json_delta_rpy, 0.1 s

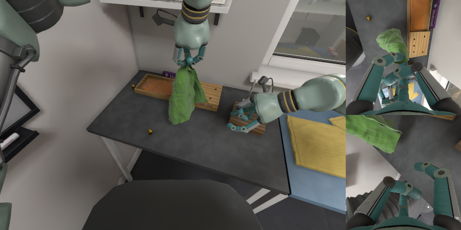R 458 -206 175, 32 67 -67, -30 -60 -74, 48, tips 0 28 102, 30 17 147, -30 17 147. L 552 -48 326, 37 5 -93, 91 17 37, 14, tips 0 -28 101, 8 -3 146, -8 -3 146. Base. Head -1 47. Camera 105 -3 565, 68 -1 -74, -1 -100 0

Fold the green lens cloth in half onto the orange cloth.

{"left": {"grip": 0.00}}
